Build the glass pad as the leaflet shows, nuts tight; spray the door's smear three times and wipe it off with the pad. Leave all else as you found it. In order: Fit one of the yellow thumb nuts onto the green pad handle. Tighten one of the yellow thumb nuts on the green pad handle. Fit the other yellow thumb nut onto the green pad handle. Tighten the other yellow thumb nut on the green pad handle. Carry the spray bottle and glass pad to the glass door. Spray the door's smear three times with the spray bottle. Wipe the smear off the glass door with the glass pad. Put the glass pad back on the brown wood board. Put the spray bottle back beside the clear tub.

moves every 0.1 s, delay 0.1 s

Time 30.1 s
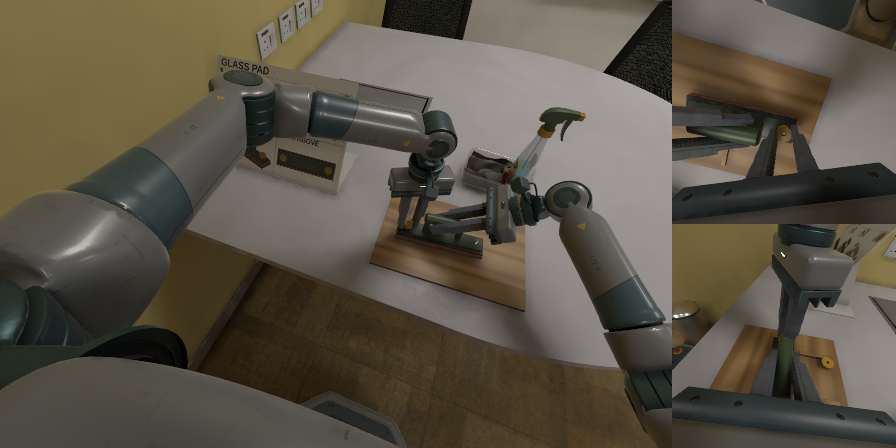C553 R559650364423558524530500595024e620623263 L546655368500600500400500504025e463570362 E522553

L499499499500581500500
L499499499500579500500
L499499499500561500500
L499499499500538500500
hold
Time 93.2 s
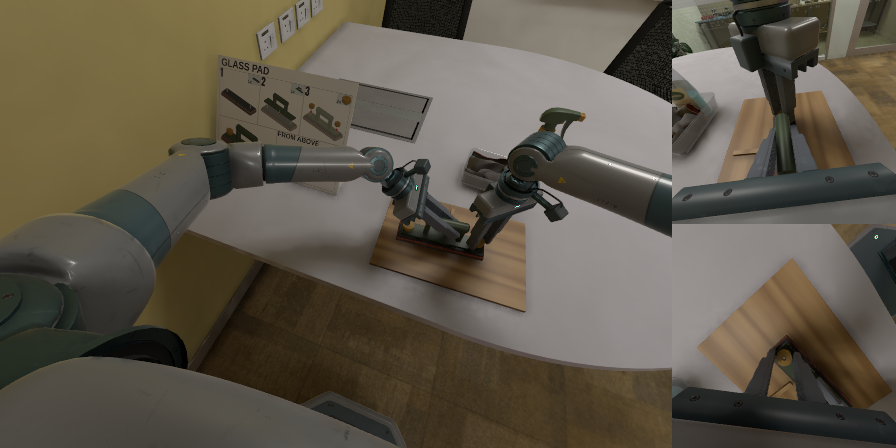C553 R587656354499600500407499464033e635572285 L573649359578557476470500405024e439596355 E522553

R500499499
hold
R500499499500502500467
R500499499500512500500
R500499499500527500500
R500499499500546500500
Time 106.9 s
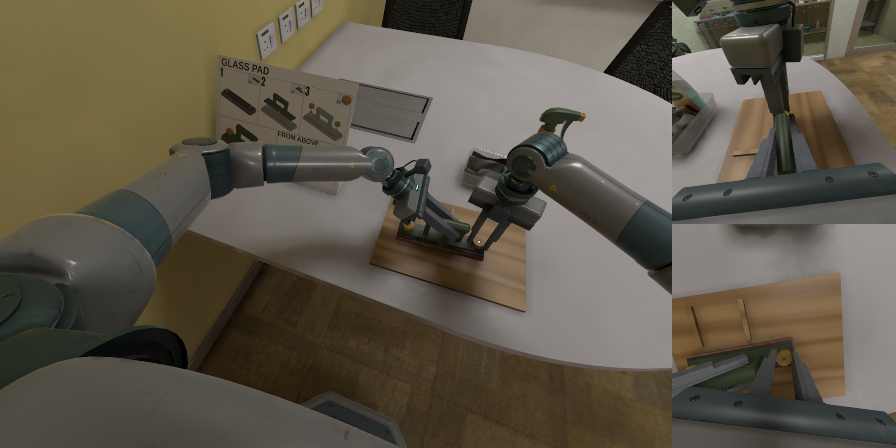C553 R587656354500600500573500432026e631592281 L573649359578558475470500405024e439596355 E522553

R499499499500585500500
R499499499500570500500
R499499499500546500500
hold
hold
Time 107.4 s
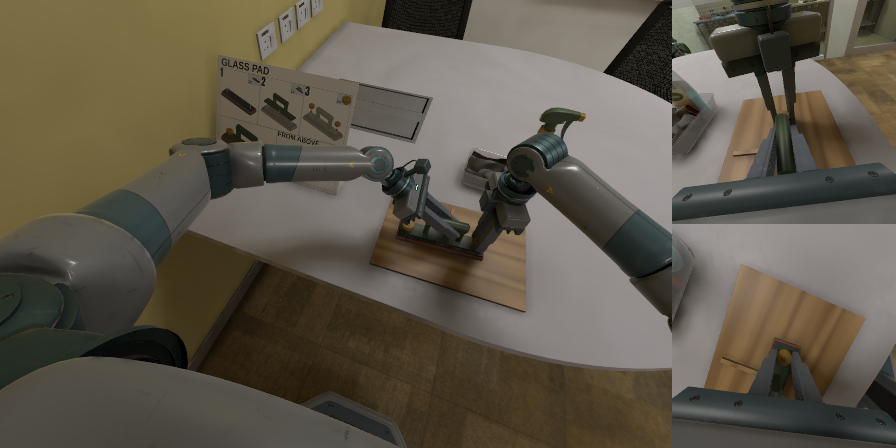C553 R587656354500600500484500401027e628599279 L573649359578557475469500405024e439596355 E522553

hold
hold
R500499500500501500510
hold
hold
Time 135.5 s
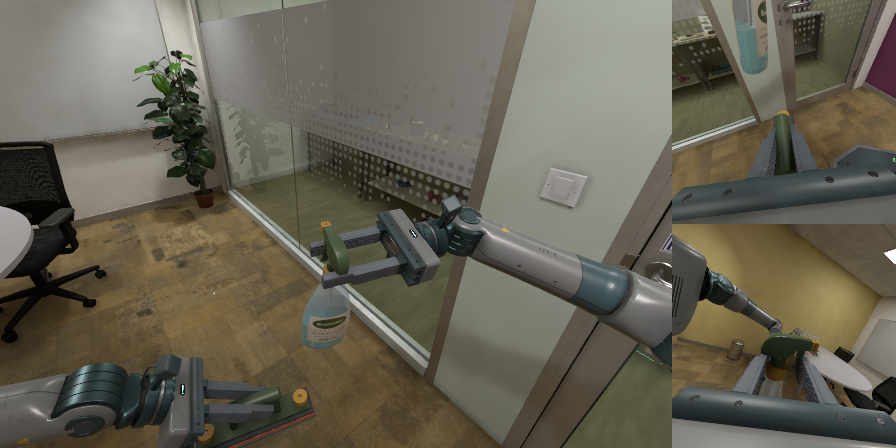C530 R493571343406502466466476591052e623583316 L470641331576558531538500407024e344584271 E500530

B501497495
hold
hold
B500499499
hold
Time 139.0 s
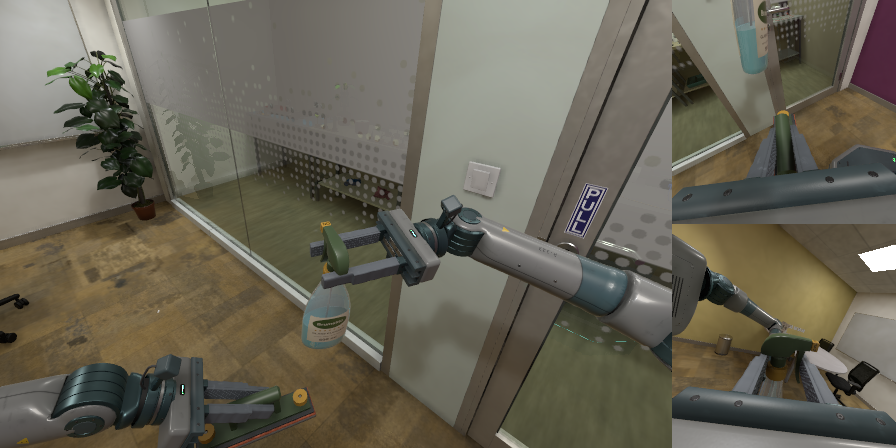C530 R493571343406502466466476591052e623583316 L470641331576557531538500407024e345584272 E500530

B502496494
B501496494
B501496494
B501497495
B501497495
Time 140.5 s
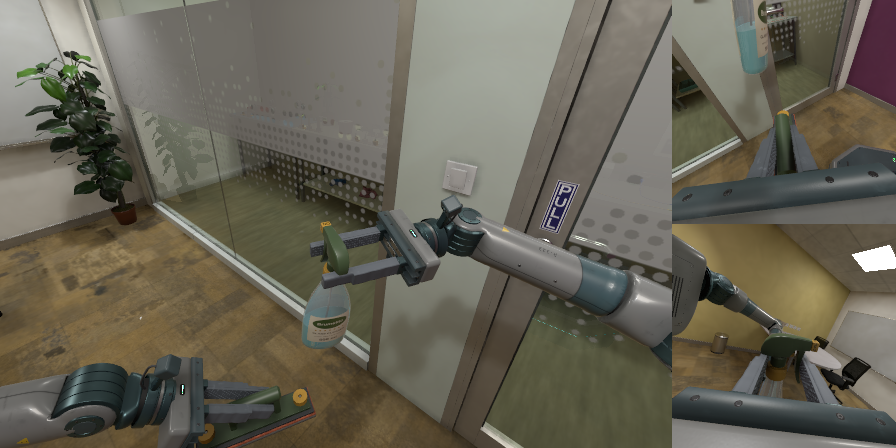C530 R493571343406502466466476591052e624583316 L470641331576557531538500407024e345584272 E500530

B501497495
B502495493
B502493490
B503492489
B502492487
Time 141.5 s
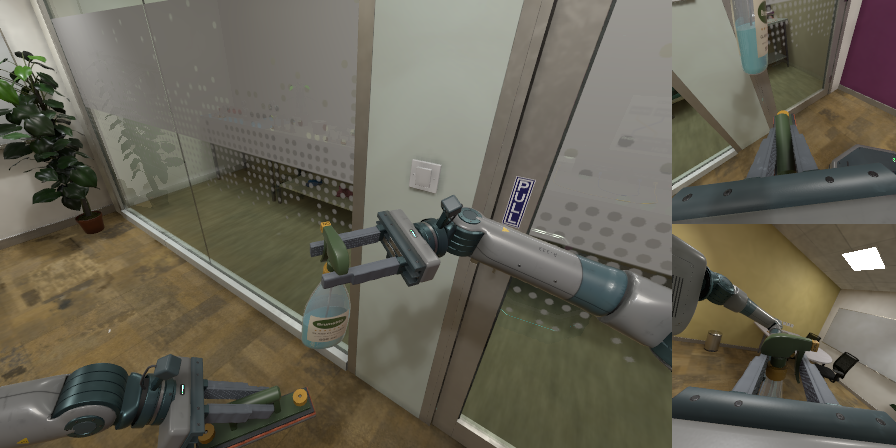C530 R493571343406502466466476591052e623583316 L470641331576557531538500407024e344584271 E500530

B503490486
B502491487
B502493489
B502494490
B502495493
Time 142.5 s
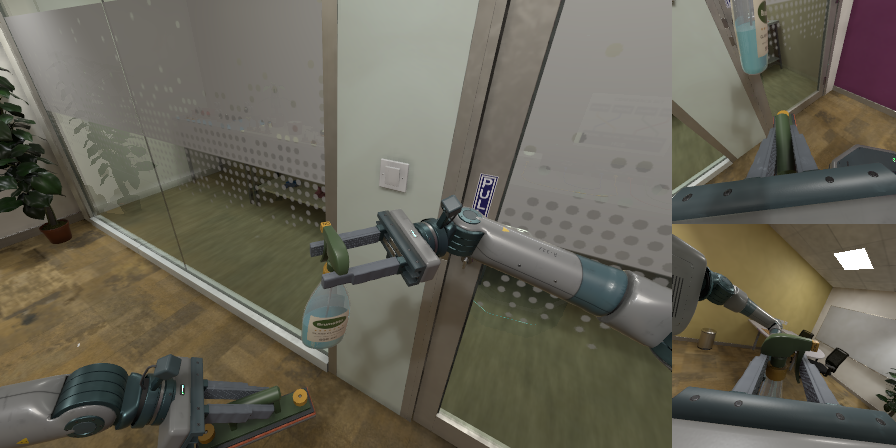C530 R493571343406502466466476591052e624583316 L470641331576557531538500407024e345584272 E500530

B501499498
B501498498
B501498497
B500498497
B501498496
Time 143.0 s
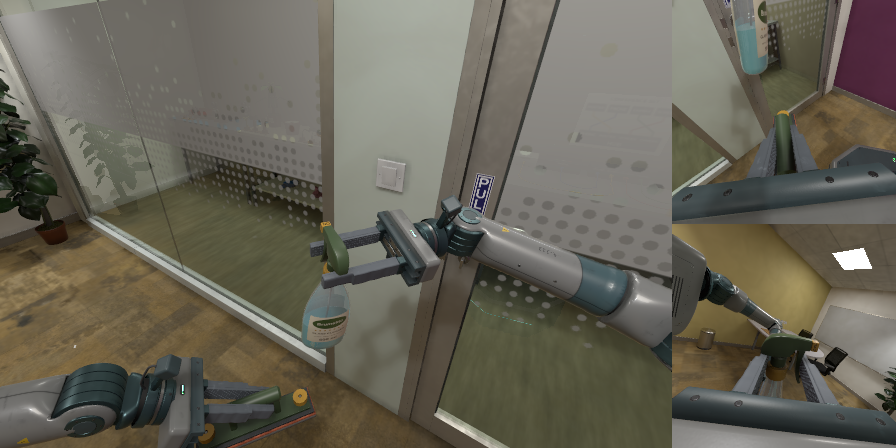C530 R493571343406502466466476591052e624583316 L470641331576557531538500407024e345584272 E500530

B501497496
B501497496
B501496495
B501496494
B501496494
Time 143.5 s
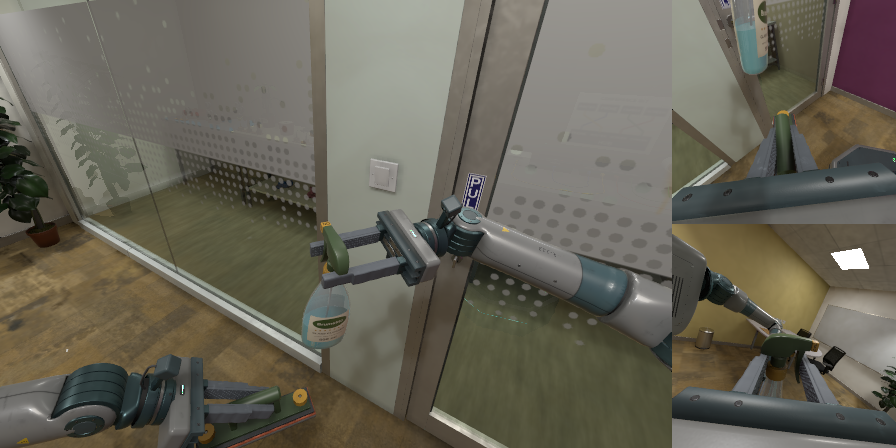C530 R493571343406502466466476591052e624583316 L470641331576557531538500407024e345584272 E500530

B501496494
B502495493
B502495493
B502495493
B501495492
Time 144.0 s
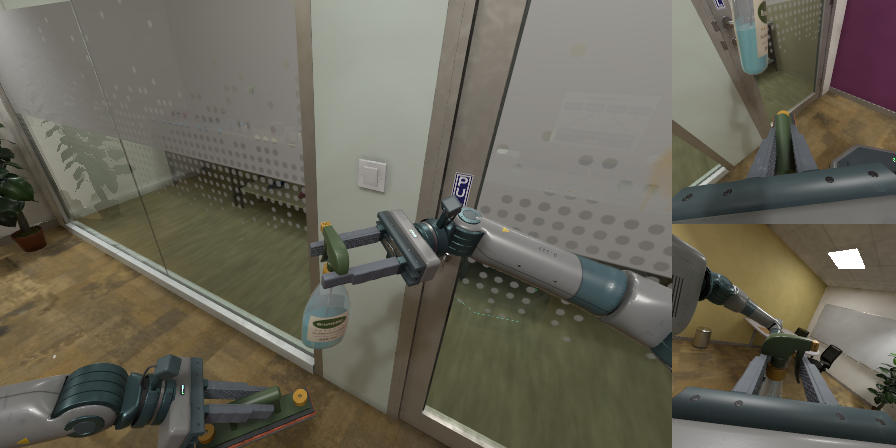C530 R493571343406502466466476591052e624583316 L470641331576557531538500407024e345584272 E500530

B501495492
B501495492
B502495492
B502495492
B502494492
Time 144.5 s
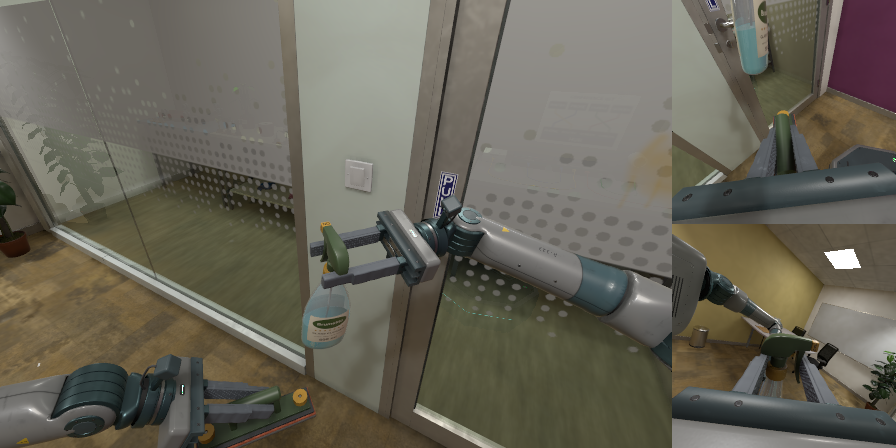C530 R493571343406502466466476591052e624583316 L470641331576557531538500407024e345584272 E500530

B502494492
B502494492
B501495492
B501495492
B502495492
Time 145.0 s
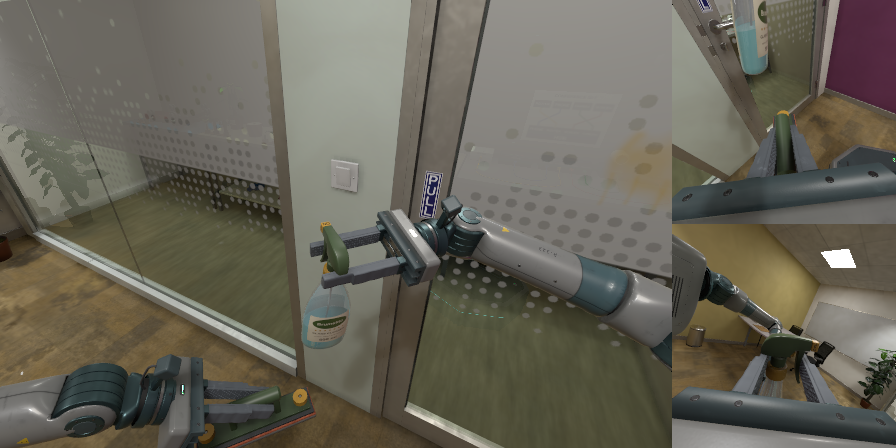C530 R493571343406502466466476591052e623583316 L470641331576557531538500407024e345584272 E500530

B502495492
B502495492
B501495493
B501495493
B501496493
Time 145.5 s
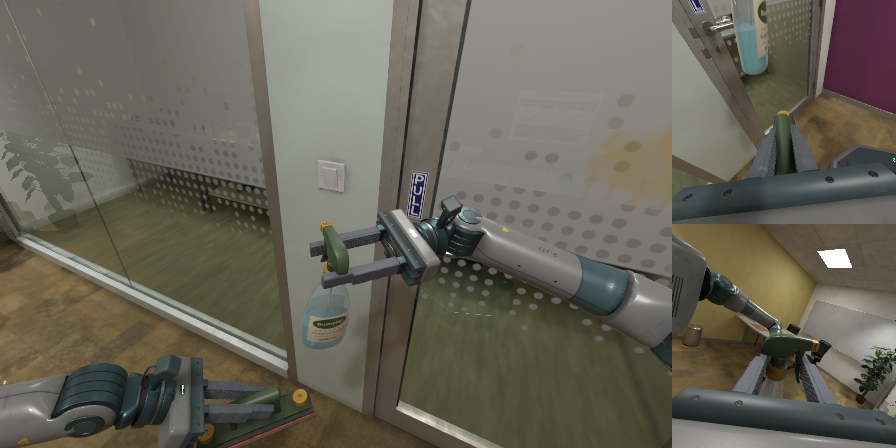C530 R493571343406502466466476591052e624583316 L470641331576557531538500407024e345584272 E500530

B502496494
B501496494
B501496494
B501497495
B501497496
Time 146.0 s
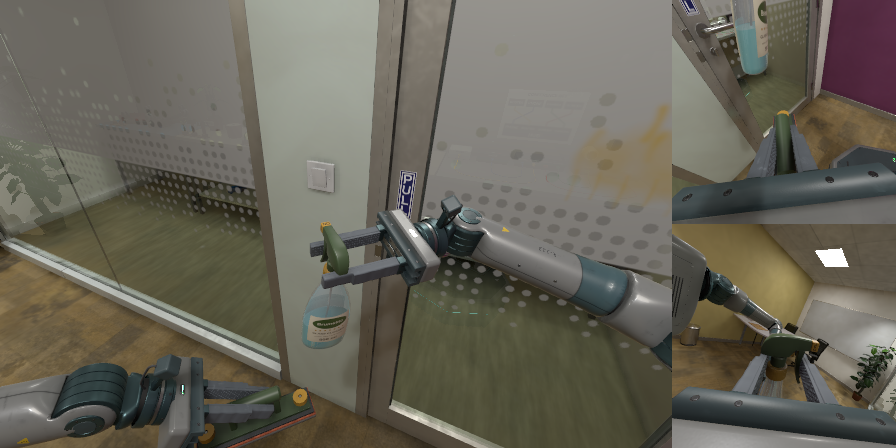C530 R493571343406502466466476591052e624583316 L470641331576557531538500407024e345584272 E500530

B501497496
B501497496
B501498497
B501498497
hold
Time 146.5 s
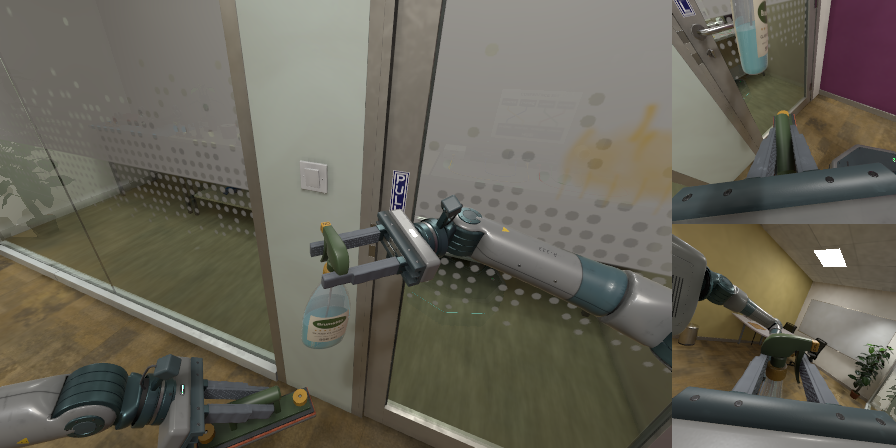C530 R493571343406502466466476591052e624583316 L470641331576557531538500407024e345584272 E500530

B500499498
hold
hold
B500499499
B501498497
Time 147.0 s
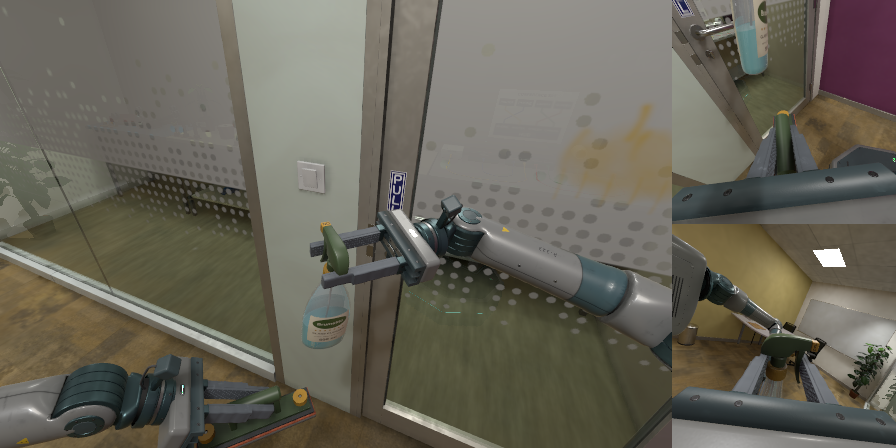C530 R493571343406502466466476591052e624583316 L470641331576557531538500407024e345584272 E500530

B501497495
B502495493
B502493491
B502492489
B502492487
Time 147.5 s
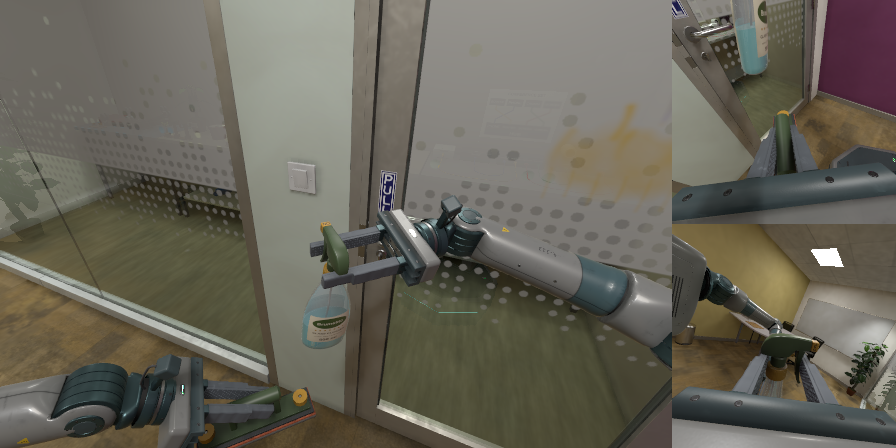C530 R493571343406502466466476591052e623583316 L470641331576557531538500407024e345584272 E500530

B503491486
B503490485
B503490485
B503490485
B503490485
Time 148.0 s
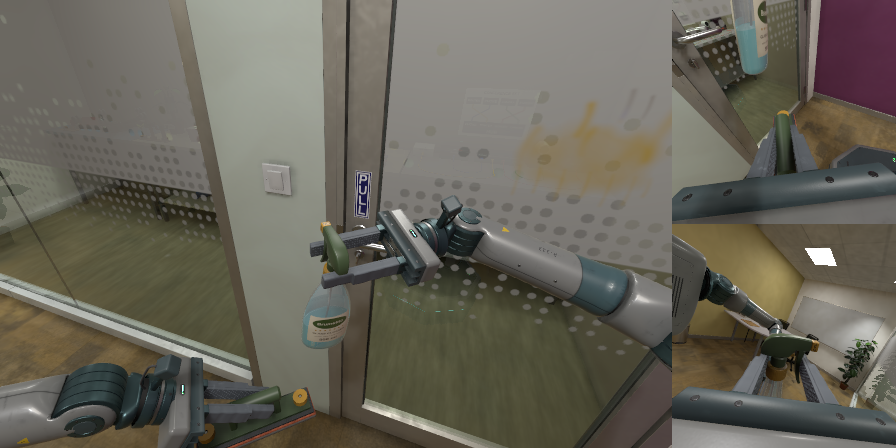C530 R493571343406502466466476591052e623583316 L470641331576557531538500407024e344584271 E500530

B503490486
B503491487
B503493488
B502494490
B501495493
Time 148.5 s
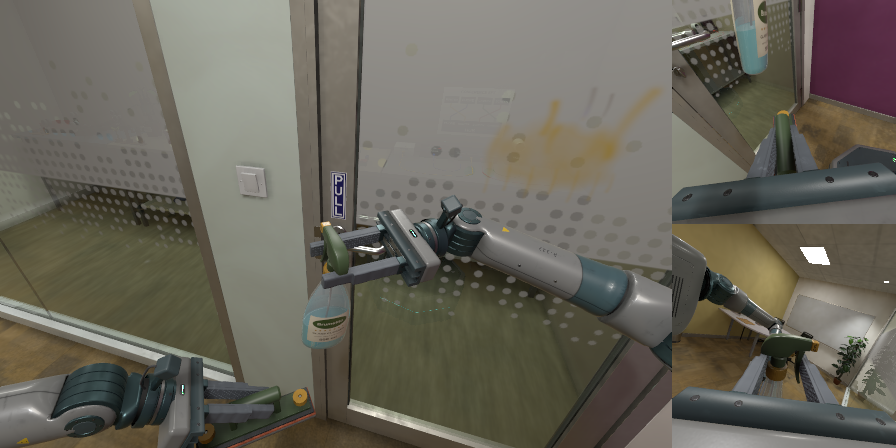C530 R493571343406502466466476591052e623583316 L470641331576558531538500407024e344584271 E500530

B501496495
hold
hold
B500500499
hold
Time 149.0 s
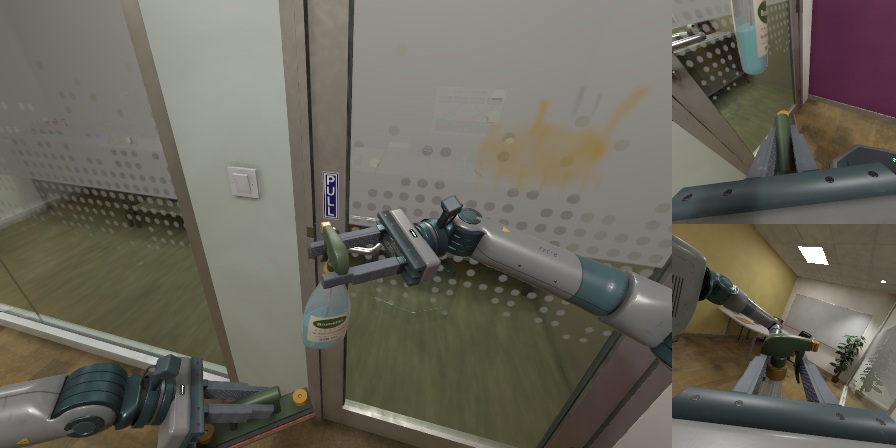C530 R493571343406502466466476591052e624583316 L470641331576557531538500407024e345584272 E500530

B500499498
hold
B501498497
B501497497
B501497496
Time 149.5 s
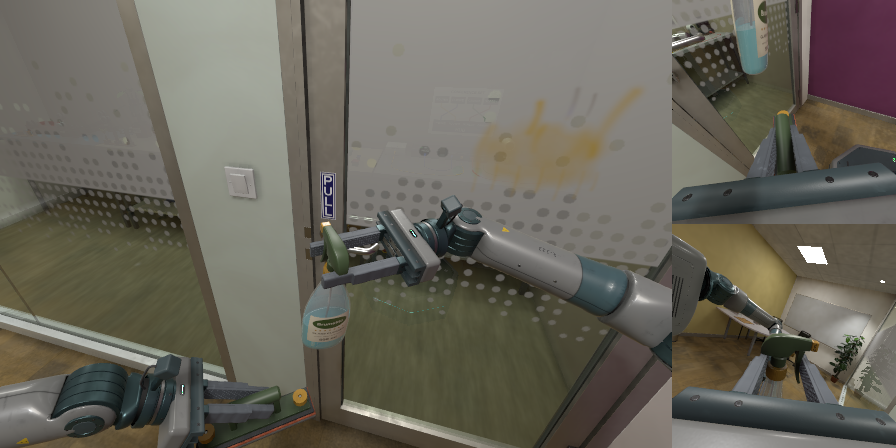C530 R493571343406502466466476591052e624583316 L470641331576557531538500407024e345584272 E500530

B501497496
B501497495
B501497495
B501496495
B501496494
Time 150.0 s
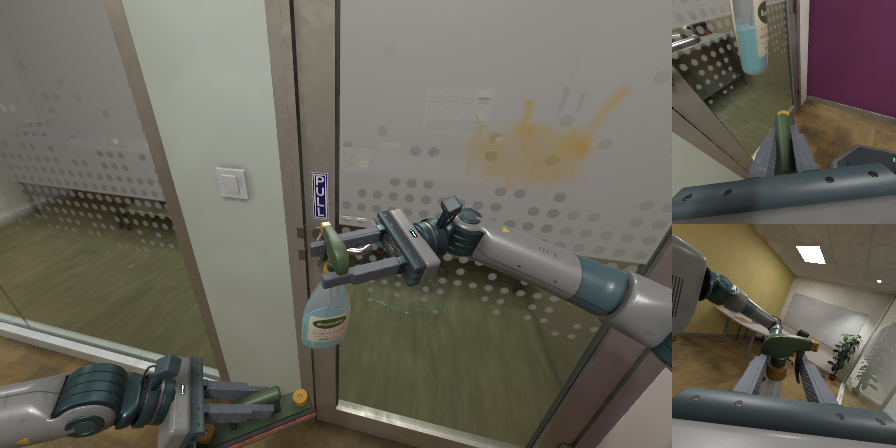C530 R493571343406502466466476591052e624583316 L470641331576557531538500407024e345584272 E500530

B501496494
B502496493
B502495493
B501495493
B501495493
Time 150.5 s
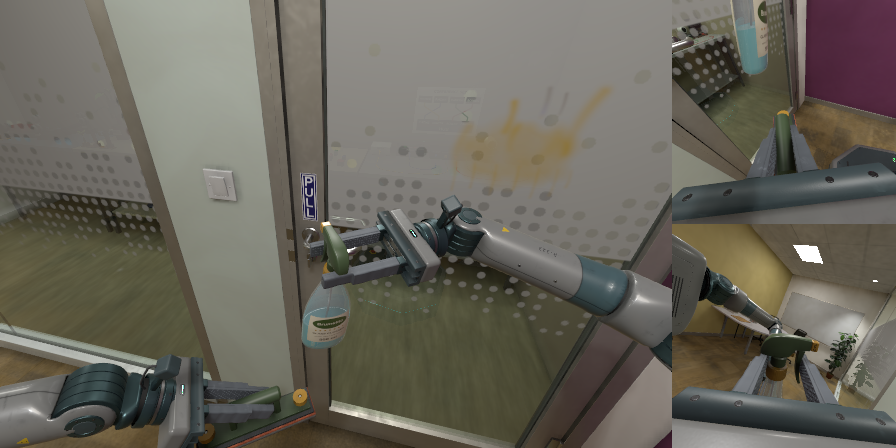C530 R493571343406502466466476591052e624583316 L470641331576557531538500407024e345584272 E500530

B502495492
B502495492
B502495492
B501494492
B502494492
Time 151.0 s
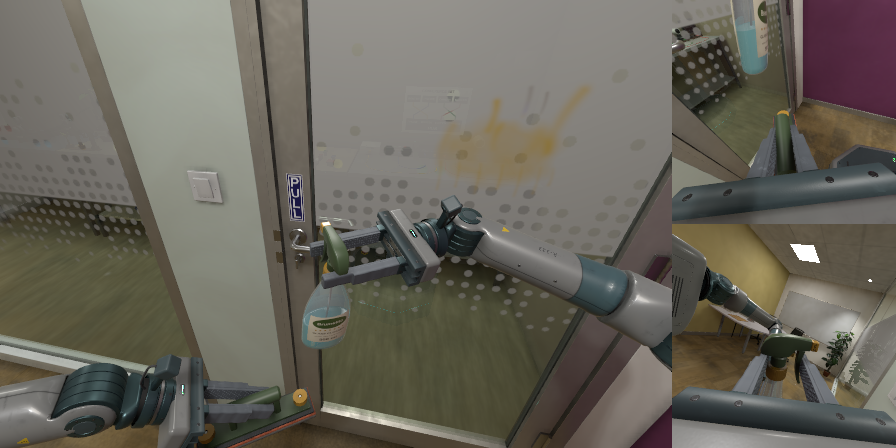C530 R493571343406502466466476591052e623583316 L470641331576557531538500407024e345584272 E500530

B502494492
B502495491
B501495491
B501495492
B502495493
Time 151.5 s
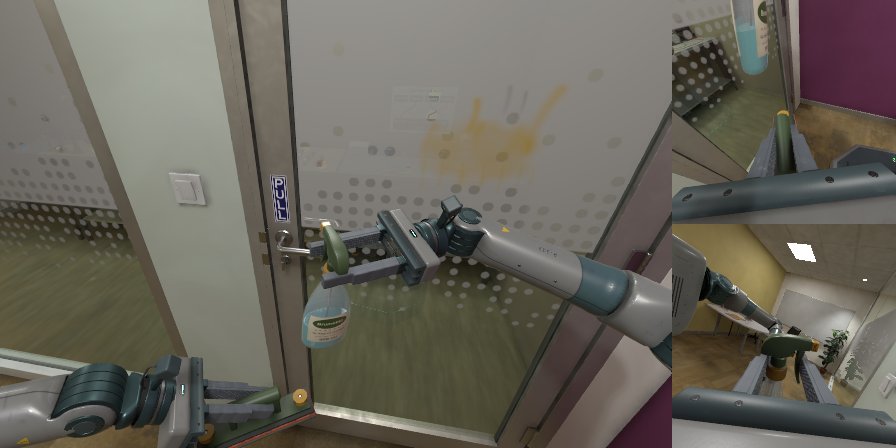C530 R493571343406502466466476591052e623583316 L470641331576557531538500407024e345584272 E500530

B502495492
B502495492
B501495493
B501495493
B501495493
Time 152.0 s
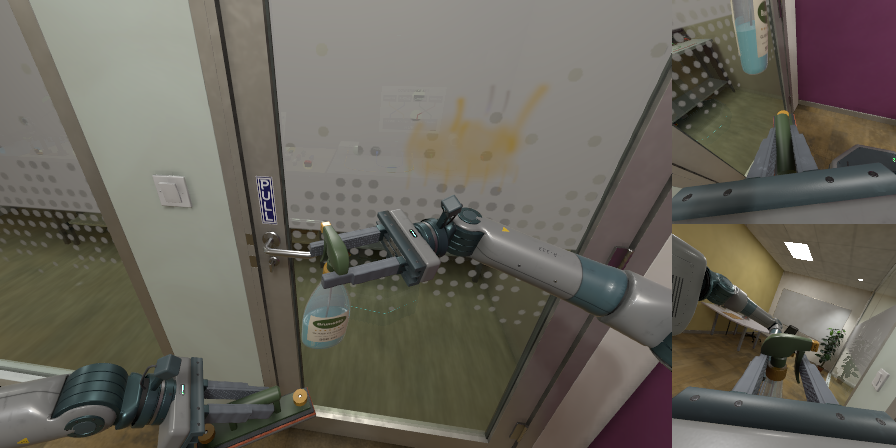C530 R493571343406502466466476591052e623583316 L470641331576557531538500407024e345584272 E500530

B502496494
B502496494
B501496494
B501496495
B501497495
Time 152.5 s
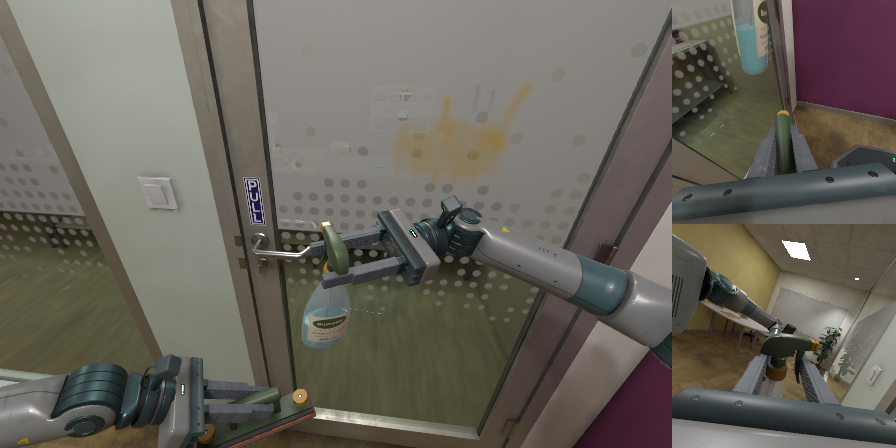C530 R493571343406502466466476591052e624583316 L470641331576557531538500407024e345584272 E500530

B501497496
B500498496
B501498497
B501498497
B501498498
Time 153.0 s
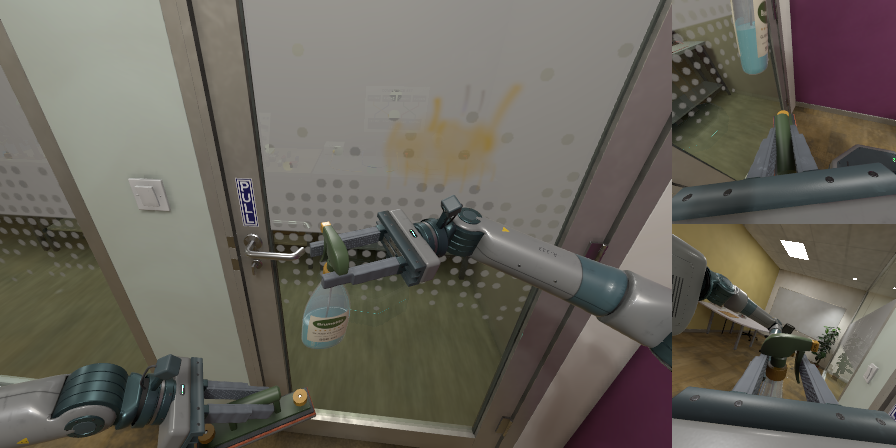C530 R493571343406502466466476591052e624583316 L470641331576557531538500407024e345584272 E500530

B500499498
hold
hold
B501496495
B504487481
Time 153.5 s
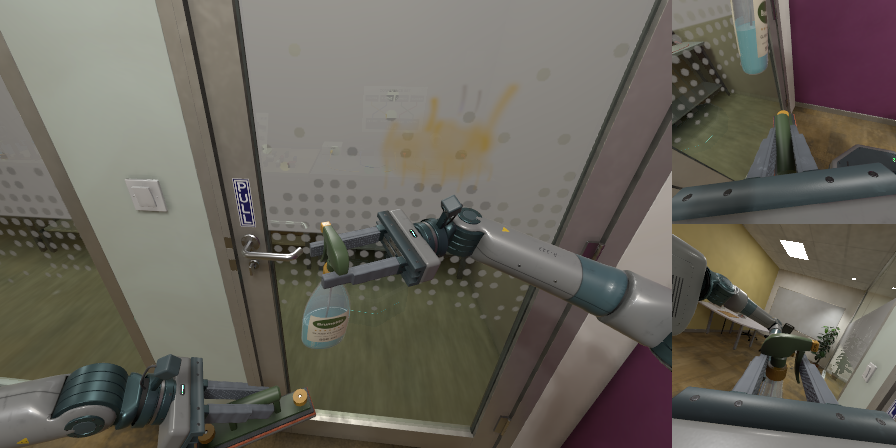C530 R493571343406502466466476591052e624583316 L470641331576557531538500407024e345584272 E500530

B507477466
B508473460
B506478468
B503489484
hold
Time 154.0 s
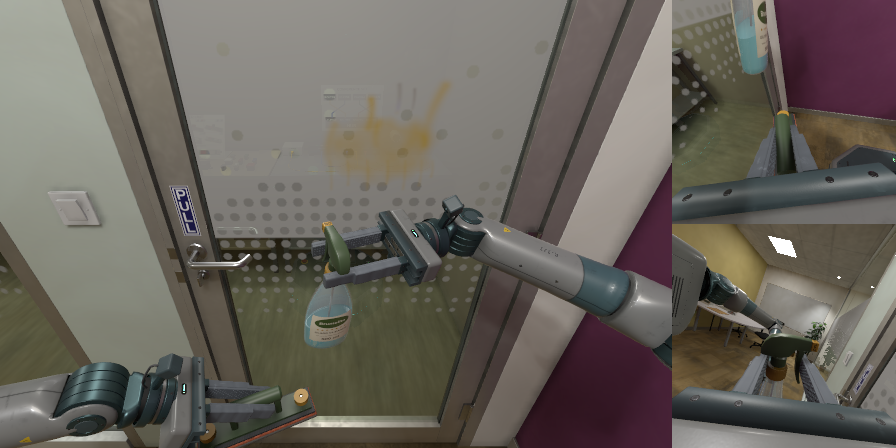C530 R493571343406501466467476591052e620583315 L469641331575558531538500407024e342584270 E500530

hold
hold
hold
hold
hold
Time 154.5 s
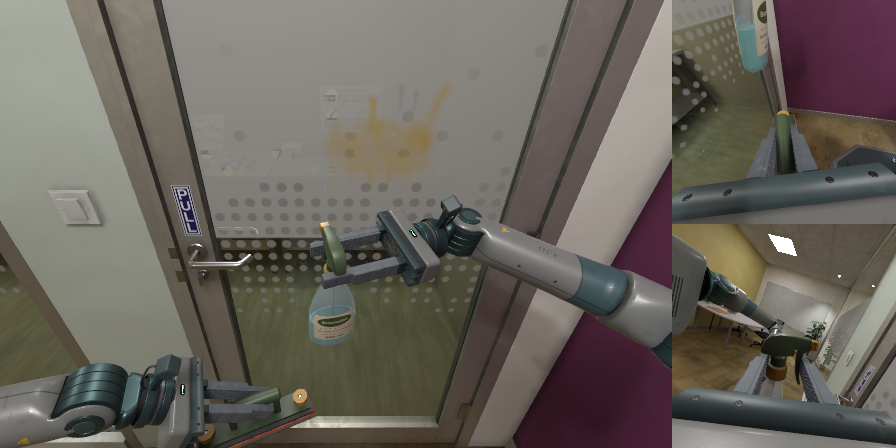C530 R493571343406502466466476591052e624583316 L470641331576557531538500407024e345584272 E500530

hold
hold
hold
hold
hold
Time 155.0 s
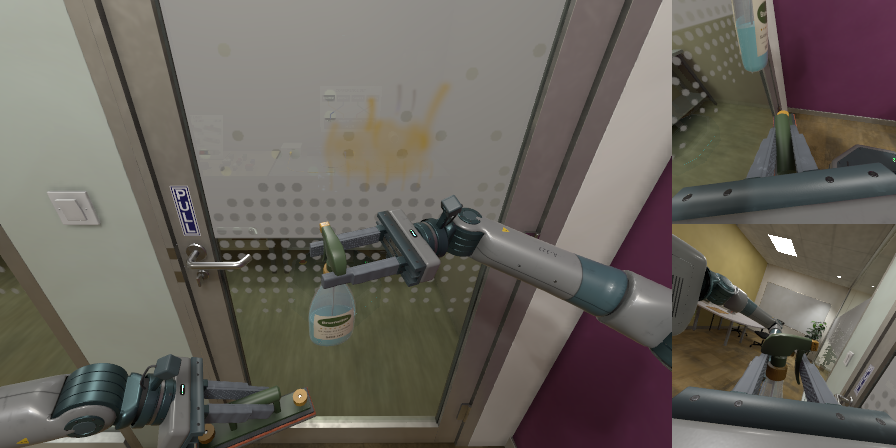C530 R493571343406502466466476591052e624583316 L470641331576557531538500407024e345584272 E500530

R502497500500502500500 L501497500501500500500
R504495502499504499500 L501494501502501501500
R507492506498508498500 L501486504506503502500
R510489510497512497500 L501476508510505503500
R513486514496516496500 L502462514516508504500
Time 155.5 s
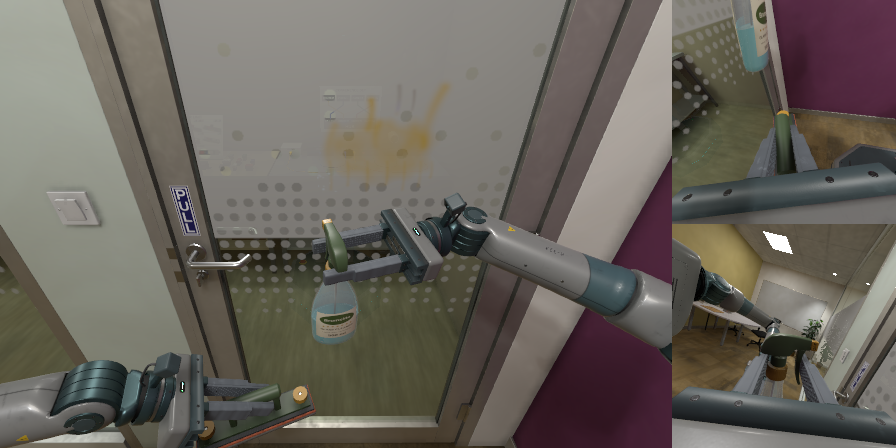C530 R494570344405502470470478593052e626582315 L470639332576557532536503407024e345583272 E500530

R516484516495518495500 L502450519522510506500
R516483517495518495500 L502437524527513508500
R515485516495517496500 L502428528532514509500e501469513
R512488512496514497500 L502422531534515510500
R509490509497510498500 L502420532535515511500
